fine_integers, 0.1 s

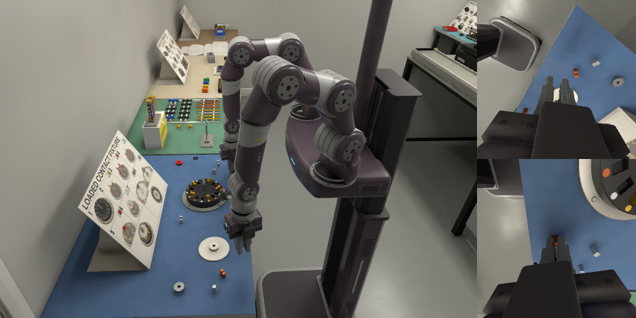R 339 -193 35, -1 0 -100, 98 20 -1, 7. L 327 299 122, 0 0 -100, 94 34 0, 14. Base. Camera 374 963 877, -4 -83 -56, -100 5 0
33934,-19338,3538,-19896,-24256,79,707,32716,29890,12176,18050,25693,58,1404,0,0,0

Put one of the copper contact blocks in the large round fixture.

34256,-19191,3960,-20210,-23991,84,4,32711,29897,12176,18048,25691,48,1404,-2,-3,1
